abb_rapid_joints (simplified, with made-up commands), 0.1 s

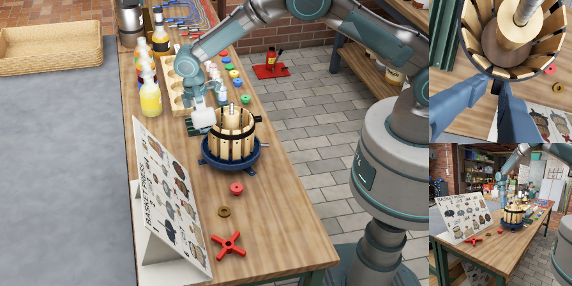R joints 15 54 76 -3 58 -20, 637 -172 157, -16 0 -99, -11 99 2, 22. Torso joints 284. Camera 700 940 1034, -7 -76 -65, -100 9 -1
MoveAbsJ [14.8,54.1,76.1,-2.8,58.3,-19.8], v10, fine, tool0;
g_MoveTo 22.4;
Set_torso [284.4];

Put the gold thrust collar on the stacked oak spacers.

MoveAbsJ [14.4,52.3,75.2,-2.6,61.0,-19.5], v150, fine, tool0;
